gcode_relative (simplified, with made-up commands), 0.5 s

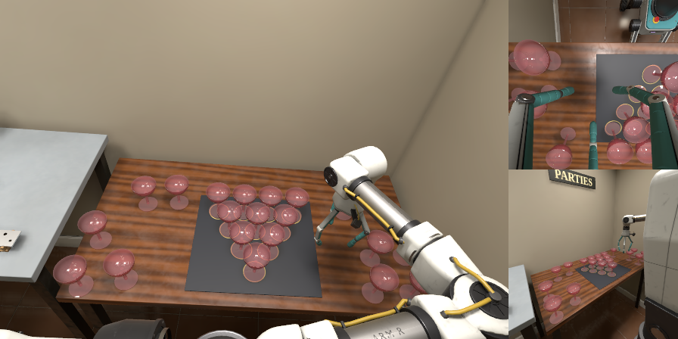R 483 -505 927, 0 1 -100, 50 86 1, 88, tips 0 -50 199, 44 25 199, -44 25 199. Base. Camera -76 -215 1733, 71 -4 -70, 1 -100 7

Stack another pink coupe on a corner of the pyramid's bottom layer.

G91 G1 X21.7 Y-110.8 Z-17.2 A0.0 B0.0 C0.0 S87.8
